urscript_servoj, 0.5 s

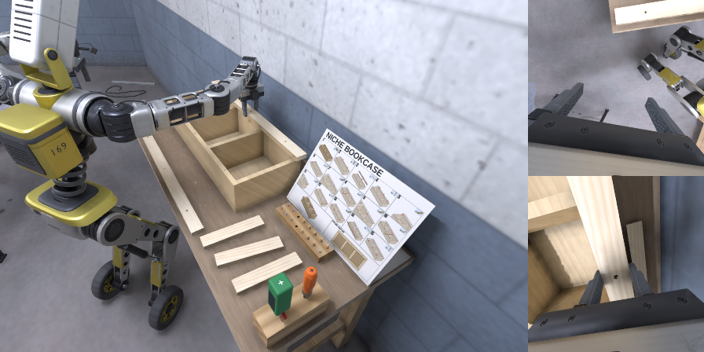R joints 86 35 -80 44 82 -93 -47, 592 -352 162, 0 0 -100, 83 -56 0, 44. L joints 138 73 -121 124 110 -96 -7, 329 300 273, 0 0 -100, -82 -57 0, 110. Torso joints 360. Base. Camera -441 -876 810, 68 30 -66, 41 -91 1
servoj([1.5001, 0.6072, -1.4013, 0.7651, 1.4384, -1.6175, -0.8281]) # right
rq_move(153) # right
servoj([2.4134, 1.2777, -2.1040, 2.1695, 1.9123, -1.6749, -0.1174]) # left
rq_move(0) # left
set_torso([0.360])
set_base([0.000, 0.000, 0.0000])

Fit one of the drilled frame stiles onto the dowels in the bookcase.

servoj([1.4954, 0.6011, -1.3979, 0.7558, 1.4338, -1.6156, -0.8294]) # right
rq_move(177) # right
servoj([2.4127, 1.2764, -2.1041, 2.1676, 1.9127, -1.6747, -0.1183]) # left
set_base([0.000, 0.000, 0.0005])
